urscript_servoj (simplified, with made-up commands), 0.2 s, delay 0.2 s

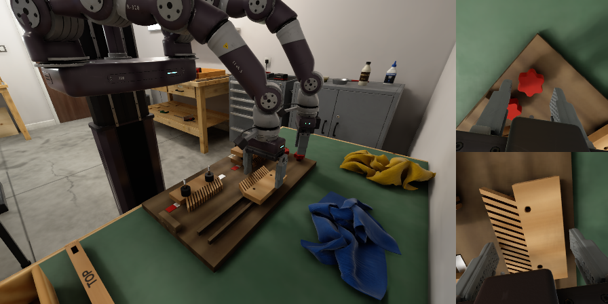R joints -31 82 3 54 0 41 -58, 512 83 65, 0 0 -100, 100 -2 0, 94. L joints 15 67 18 62 0 33 15, 526 316 73, -1 0 -100, 50 -87 0, 52. Torso joints 825. Base. Camera 755 -355 395, -58 68 -46, 76 64 -1
right: servoj([-0.5421, 1.4318, 0.0450, 0.9438, 0.0005, 0.7133, -1.0101])
right: rq_move(0)
left: servoj([0.2643, 1.1746, 0.3142, 1.0871, -0.0055, 0.5711, 0.2604])
left: rq_move(115)
set_torso([0.825])
set_base([0.000, 0.000, 0.0000])

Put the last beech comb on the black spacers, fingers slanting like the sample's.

right: servoj([-0.5435, 1.5147, 0.0344, 0.8706, 0.0003, 0.7126, -1.0083])
set_base([0.000, 0.000, 0.0001])
